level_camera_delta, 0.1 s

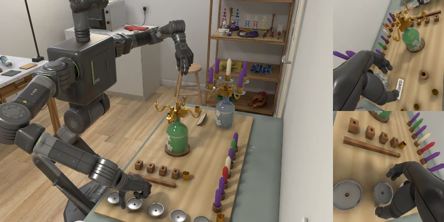R -127 759 745, 0 100 1, 77 0 63, 74, tips 15 2 124, 23 91 126, 6 91 125, -10 40 66, -21 39 60. L 66 514 1369, 0 100 0, -33 0 94, 47, tips 14 -16 124, 24 -78 125, 6 -77 125, -10 -40 66, -21 -39 60. Base. Camera 1571, -1 48 88, 100 2 0

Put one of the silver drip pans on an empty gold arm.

R500502500500500500499t500502500i500500500m500498500r500500500l500500500 L500500500500500500499t500500500i500500500m500500500r500499499l500500500 B500500500
